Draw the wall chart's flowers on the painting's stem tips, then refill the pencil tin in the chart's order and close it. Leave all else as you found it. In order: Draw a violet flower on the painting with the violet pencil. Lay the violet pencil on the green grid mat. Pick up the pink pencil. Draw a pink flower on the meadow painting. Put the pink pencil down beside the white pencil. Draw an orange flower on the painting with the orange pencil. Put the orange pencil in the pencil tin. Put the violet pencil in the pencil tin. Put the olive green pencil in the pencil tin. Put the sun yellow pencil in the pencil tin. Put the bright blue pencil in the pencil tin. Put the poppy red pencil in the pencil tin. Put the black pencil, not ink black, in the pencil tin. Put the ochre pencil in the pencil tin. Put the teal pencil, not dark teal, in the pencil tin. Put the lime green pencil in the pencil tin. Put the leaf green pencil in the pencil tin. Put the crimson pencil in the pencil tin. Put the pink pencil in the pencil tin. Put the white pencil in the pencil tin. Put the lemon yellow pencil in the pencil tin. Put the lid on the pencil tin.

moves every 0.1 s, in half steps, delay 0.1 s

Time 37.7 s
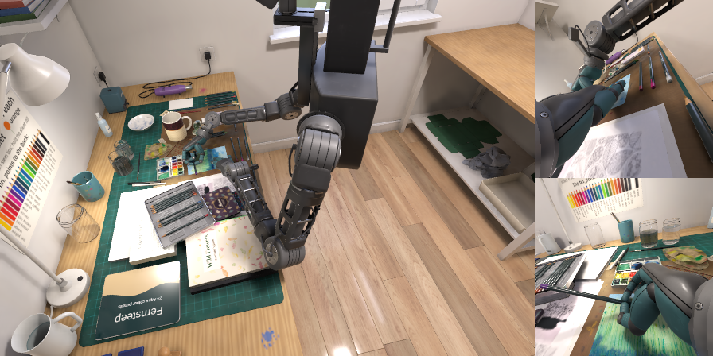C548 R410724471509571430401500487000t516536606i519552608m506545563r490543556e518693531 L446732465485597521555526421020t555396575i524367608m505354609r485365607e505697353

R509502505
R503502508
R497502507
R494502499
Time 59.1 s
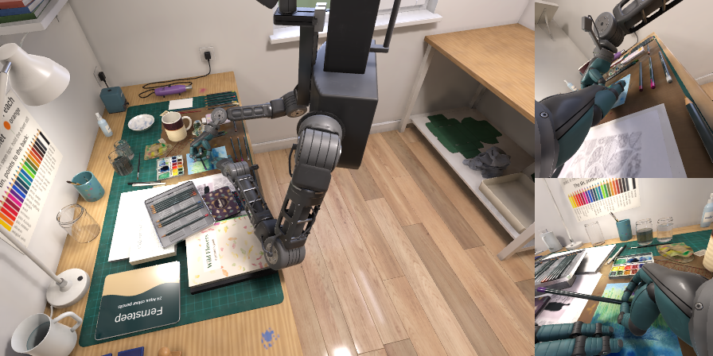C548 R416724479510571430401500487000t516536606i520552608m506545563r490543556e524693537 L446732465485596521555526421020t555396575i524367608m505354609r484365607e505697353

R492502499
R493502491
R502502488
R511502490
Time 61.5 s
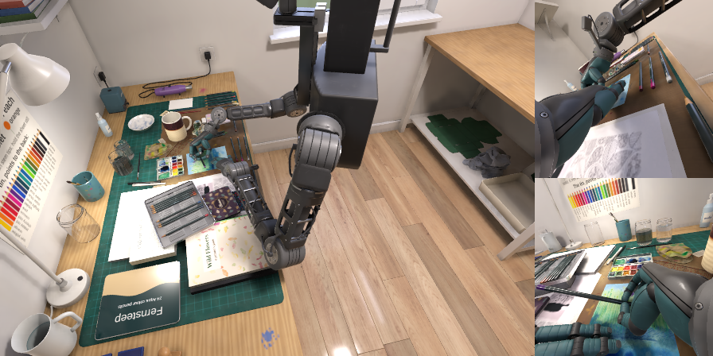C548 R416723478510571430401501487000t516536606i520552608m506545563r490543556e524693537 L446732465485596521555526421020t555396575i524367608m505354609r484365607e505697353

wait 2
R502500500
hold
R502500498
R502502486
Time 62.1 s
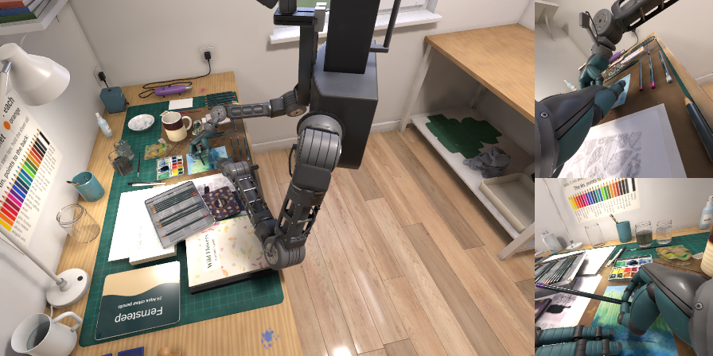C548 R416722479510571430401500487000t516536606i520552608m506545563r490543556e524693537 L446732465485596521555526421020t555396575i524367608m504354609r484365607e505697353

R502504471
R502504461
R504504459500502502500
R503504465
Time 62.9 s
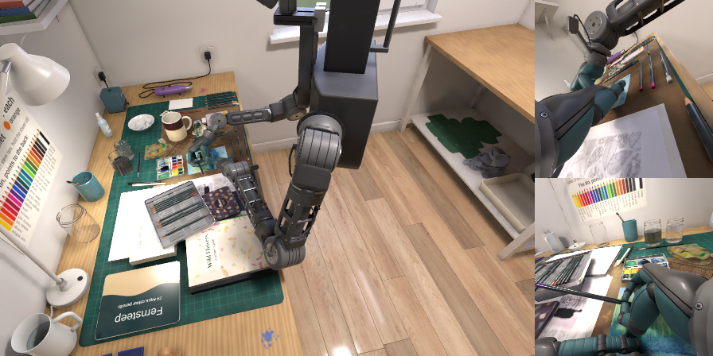C548 R416723468508571430401500488000t516536606i520552608m506545563r490543556e523695532 L446732465485596521555526421020t555396575i524367608m505354609r484365607e505697353

hold
hold
hold
hold
hold
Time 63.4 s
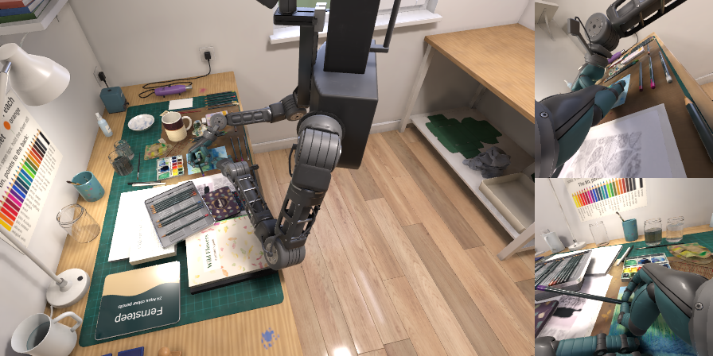C548 R416724468508571430401500488000t516536606i520552608m506545563r490543556e523695532 L446732465485596521555526421020t555396575i524367608m505354609r484365607e505697353

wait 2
R500502500
hold
R502502498
R504502497
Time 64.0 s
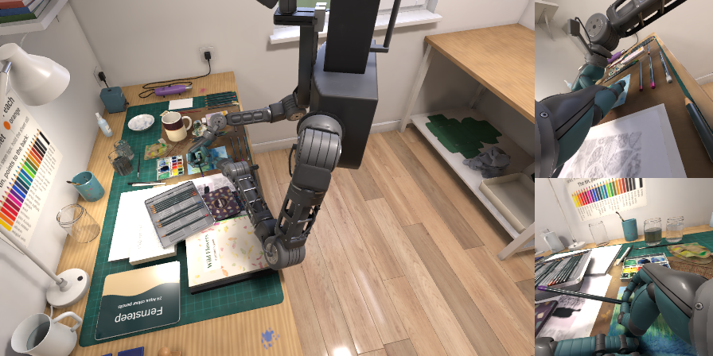C548 R416724468508571430401500488000t516536606i520552608m506545563r490543556e523695532 L446732465485596521555526421020t555396575i524367608m505354609r484365607e505697353

R506502499
hold
R503502504
R501502504
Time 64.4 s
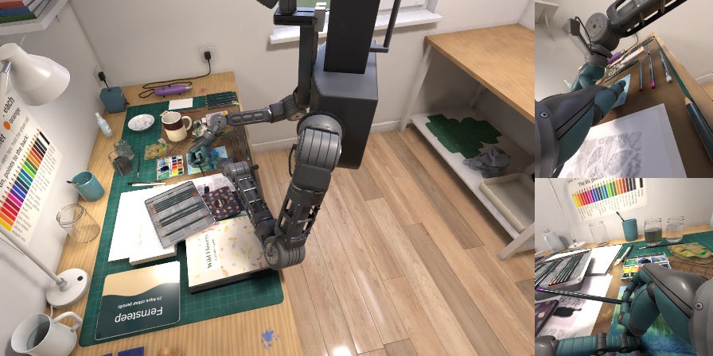C548 R416724468508571430401499488000t516536606i520552608m506545563r490543556e523695532 L446732465485596521555526421020t555396575i524367608m505354609r485365607e505697353

R498502502
R497502496 L507522493
R501500494
R505500495
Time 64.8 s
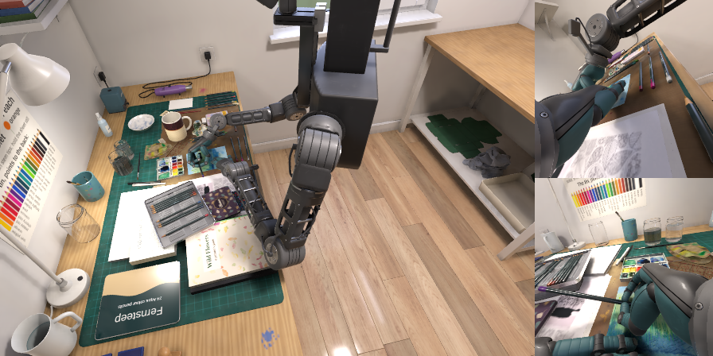C548 R415724468508571430401500488000t516536606i520552607m506545563r490543556e523695532 L446732465485596521555526421020t555396575i524367608m505354609r485365607e505697353

R508502499
R509502503
R505502503
R498502502
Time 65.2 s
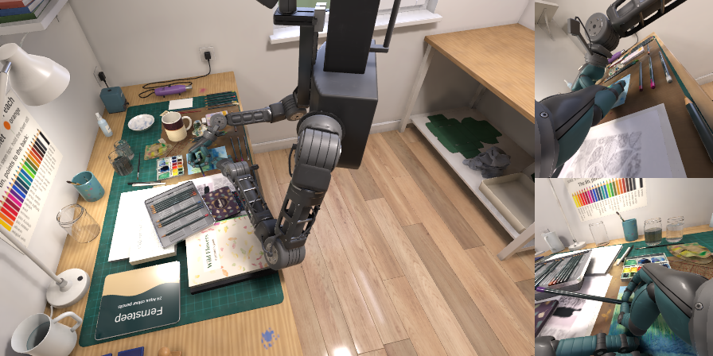C548 R416724468508571430401499488000t516536606i520552608m506545563r490543556e523695532 L446732465485597521555526421020t555396575i524367608m505354609r485365607e505697353

R496502499
R497502494
R503502493
R507500495
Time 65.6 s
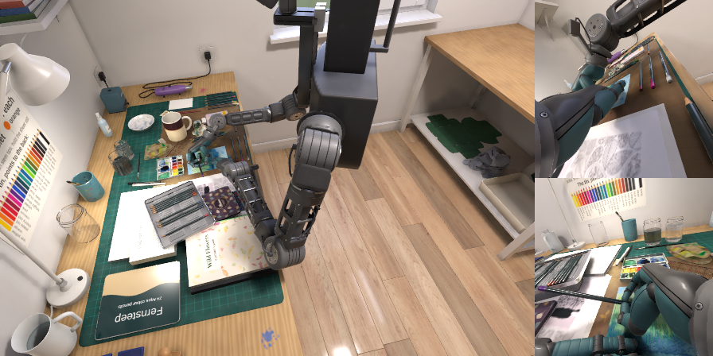C548 R415724468508571430401500488000t516536606i520552608m506545563r490543556e523695532 L446732465485597521555526421020t555396575i524367608m505354609r485365607e505697353

R510502498
R509502503
R503502506
R499502504
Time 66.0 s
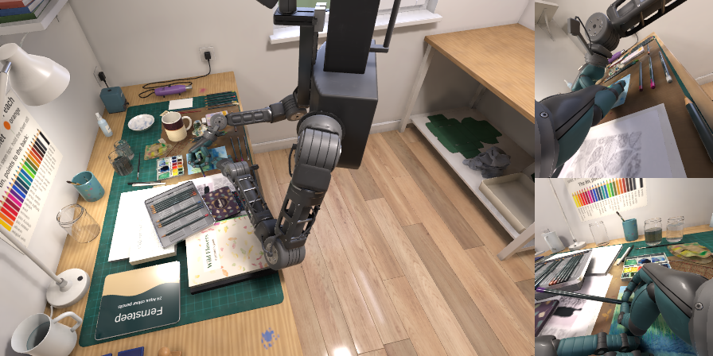C548 R416724468508571430401499488000t516536606i520552608m506545563r490543556e523695532 L446732465485597521555526421020t555396575i524367608m505354609r485365607e505697353

R496502499
R497502494
R501502492
R507500493
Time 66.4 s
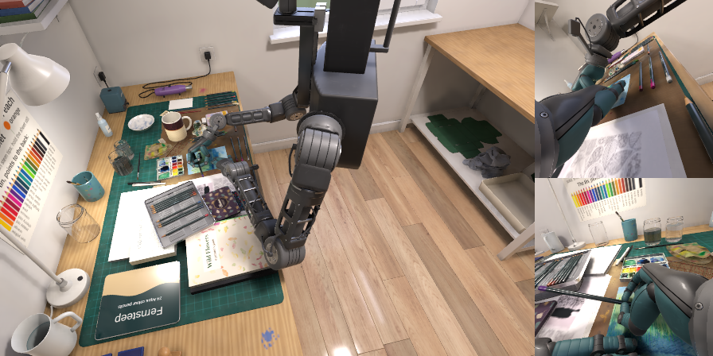C548 R415724468508571430401500488000t516536606i520552607m506545563r490543556e523695532 L446732465485597521555526421020t555396575i524367608m505354609r484365607e505697353

R510500498
R511502504
R503502508
R497502505
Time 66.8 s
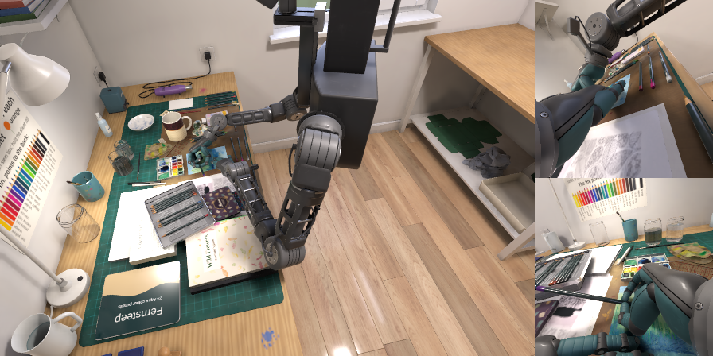C548 R417724468508571430401500488000t516536606i520552608m506545563r490543556e524695532 L446732465485597521555526421020t555396575i524367608m505354609r484365607e505697353

R494502499
R495502493
R502502490
R509502491
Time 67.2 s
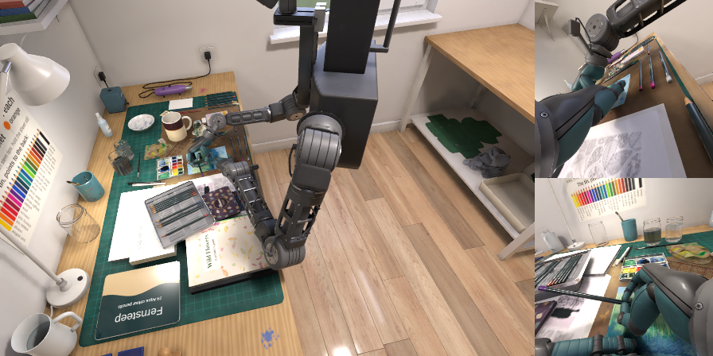C548 R415724468508571430401500488000t516536606i520552608m506545563r490543556e522695532 L446732465485597521555526421020t555396575i524367608m505354609r484365607e505697353

R512502498
R511502506
R504502510
R497502507
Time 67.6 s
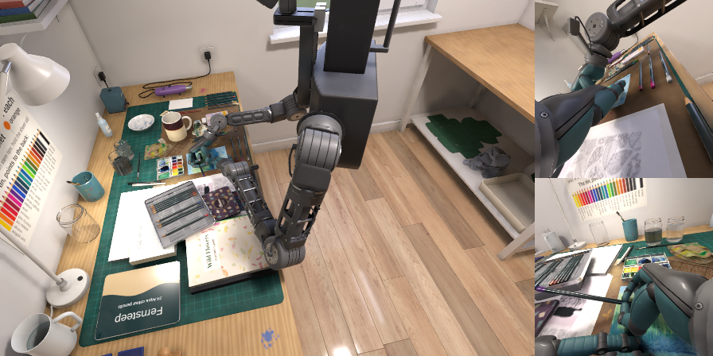C548 R417724469508571430401500488000t516536606i520552608m506545563r490543556e524695532 L446732465485597521555526421020t555396575i524367608m504354609r484365607e505697353

R492502499
R495502491
R502500488
R511500490
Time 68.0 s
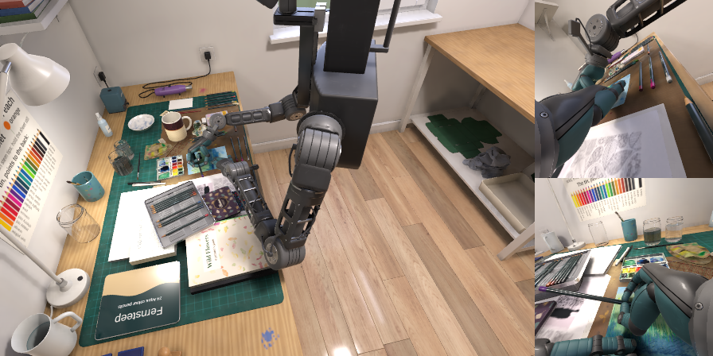C548 R415724468508571430401500488000t516536606i520552608m506545563r490543556e522695532 L446732465485597521555526421020t555396575i524367608m505354609r484365607e505697353

R514502498
R511502506
R502502512
R495502509
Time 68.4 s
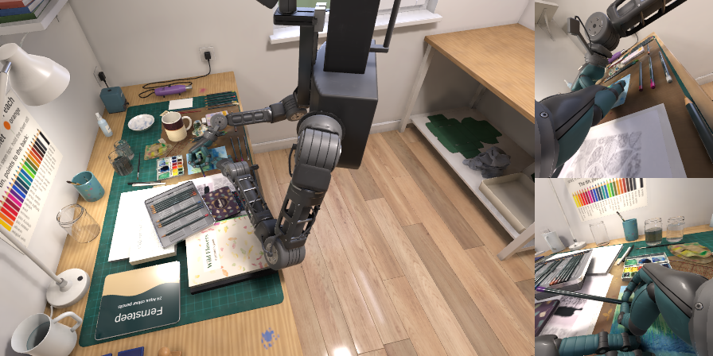C548 R417724468508571430401499488000t516536606i520552608m506545563r490543556e524695533 L446732465485597521555526421020t555396575i524367608m505354609r484365607e505697353

R492502499
R494502489
R502502486
R511502490
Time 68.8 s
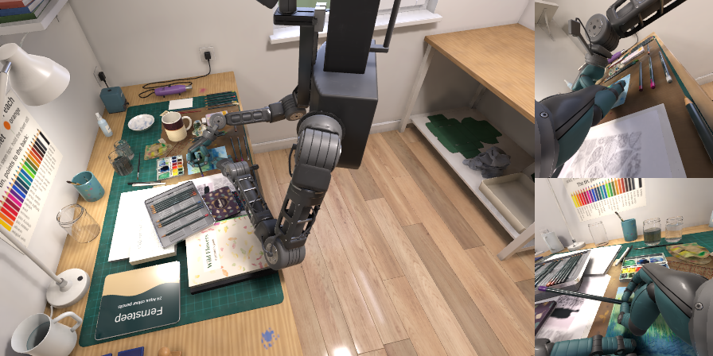C548 R415724468508571430401500488000t516536606i520552608m506545563r490543556e522695531 L446732465485597521555526421020t555396575i524367608m505354609r484365607e505697353

R514502500
R511502508
R504502510
R497502505
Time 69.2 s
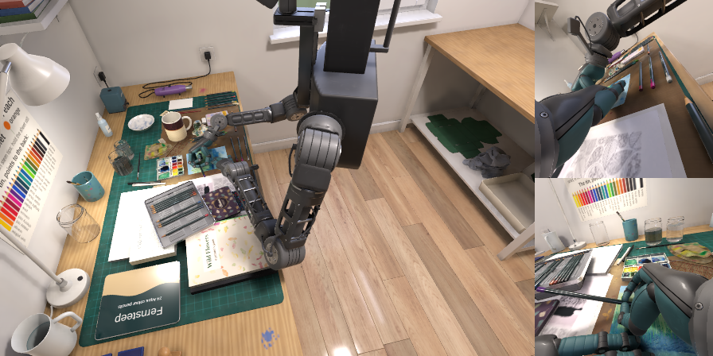C548 R417724468508571430401499488000t516536606i520552608m506545563r490543556e524695533 L446732465485597521555526421020t555396575i524367608m505354609r485365607e505697353

R493502497
R497502492
R503500493
R505500495
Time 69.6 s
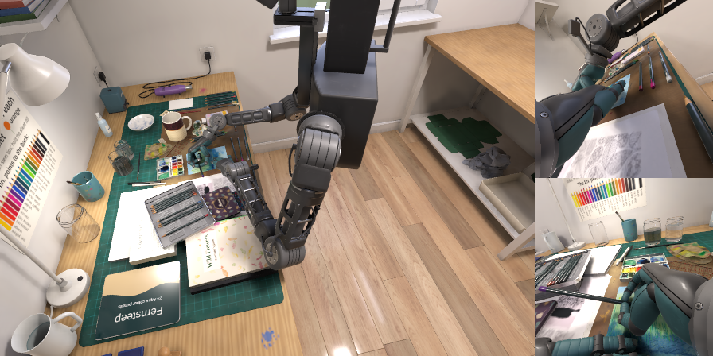C548 R416724468508571430401500488000t516536606i520552608m506545563r490543556e523695532 L446732465485597521555526421020t555396575i524367608m505354609r484365607e505697353

R506502499
R506502501
R503502504
hold
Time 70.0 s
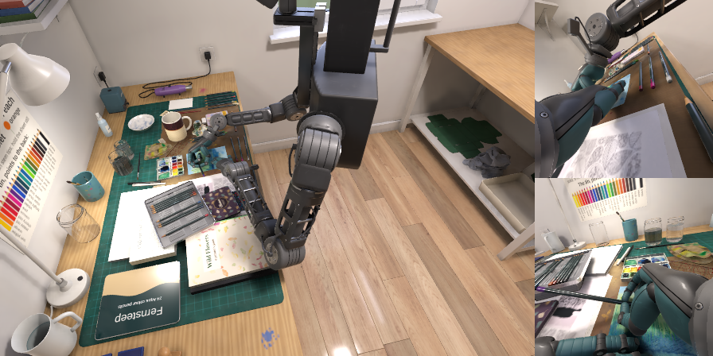C548 R416724468508571430401499488000t516536606i520552608m506545563r490543556e523695532 L446732465485597521555526421020t555396575i524367608m505354609r484365607e505697353

R500502498
hold
hold
R506500499
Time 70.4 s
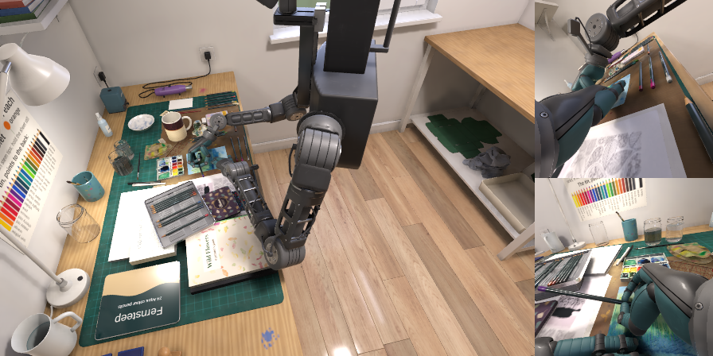C548 R416724468508571430401500488000t516536606i520552608m506545563r490543556e523695532 L446732465485597521555526421020t555396575i524367608m505354609r484365607e505697353

R506498499
R504496499
R502492500
R502488500
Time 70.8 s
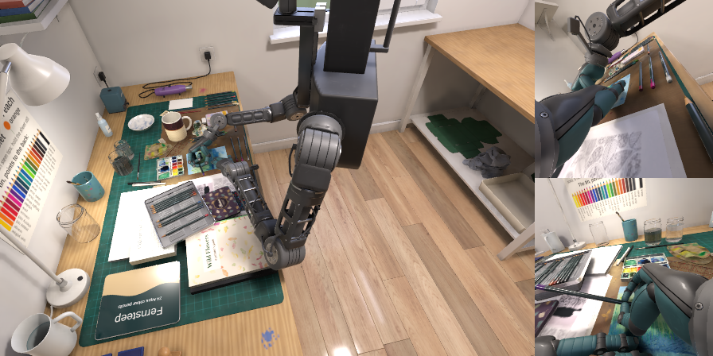C548 R416723468508571430401500488000t516536606i520552608m506545563r490543556e523695532 L446732465485597521555526421020t555396575i524367608m505354609r484365607e505697353

hold
hold
hold
R496488501
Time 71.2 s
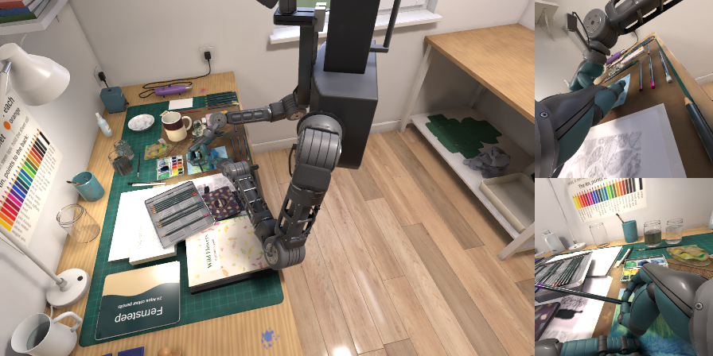C548 R416722468508571430401500488000t516536606i520552608m506545563r490543556e523695533 L446732465485597521555526421020t555396575i524367608m505354609r484365607e505697353

R484476502
R459470512
R440472519500498498500
R431474523
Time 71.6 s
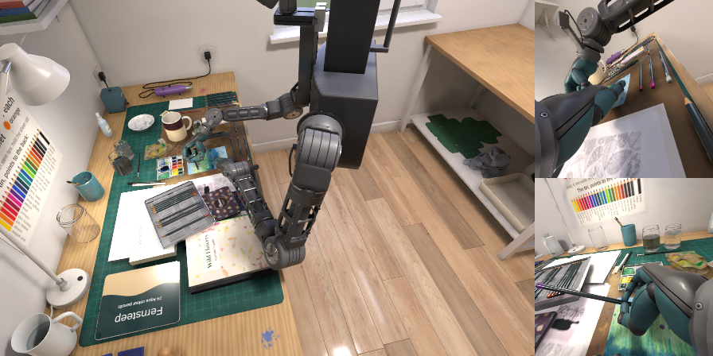C548 R408716471509571430401500487000t516536606i520552608m506545563r490543556e516691532 L446732465485597521555526421021t555396575i524367608m504354609r484365607e505697353

R438478520
R455486513
R471492509
R488498504 L507524493
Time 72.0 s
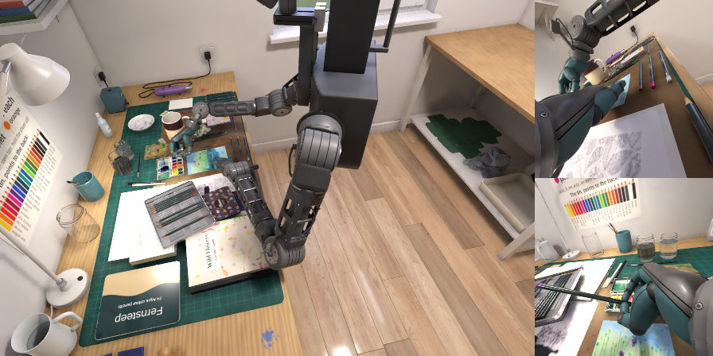C548 R398713474510571430401500486000t516536606i520552608m506545563r490543556e506686530 L446732465485597521555526421021t555396575i524367608m505354609r485365607e505697353

R498498502
hold
R502502500
R504504499
R514512500
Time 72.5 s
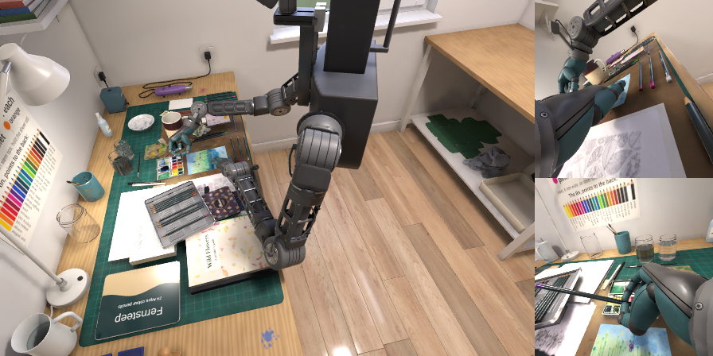C548 R397712474510571430401500487000t516536606i520552608m506545563r490543556e506686529 L446732465485596522555526421021t555396575i524367608m505354609r485365607e505697353

R529520504
R539526506
R542530508500502500500
R543532505
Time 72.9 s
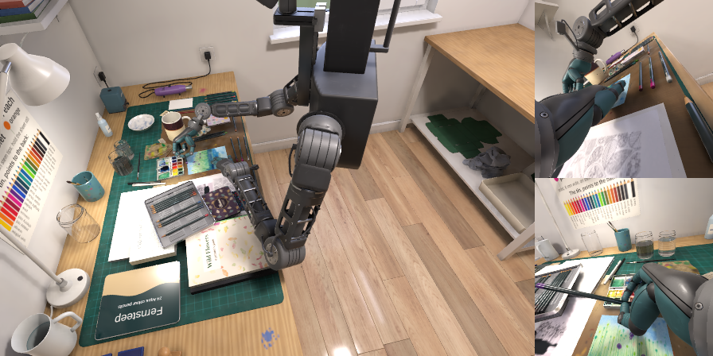C548 R403716475509571430401500487000t516536606i520552608m506545563r490543556e512689532 L446732465485596522555526421021t555396575i524367608m505354609r484365607e505697353

R543532505
R537526504
R527520502
R514514500500500500500
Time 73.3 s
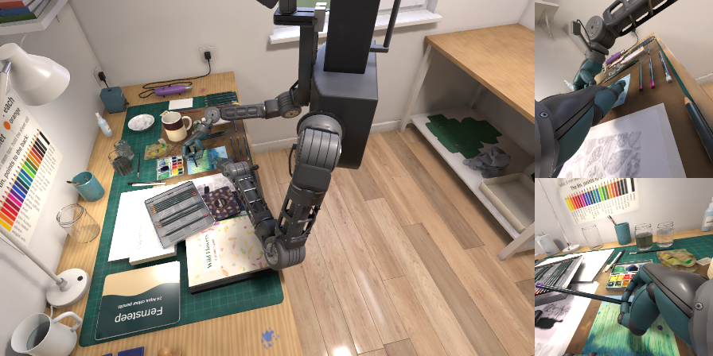C548 R411722477509571430401500488000t516536606i520552608m506545563r490543556e519693534 L446732465485596522555526421021t555396575i524367608m505354609r484365607e505697353

R506510499
R504508499
hold
hold
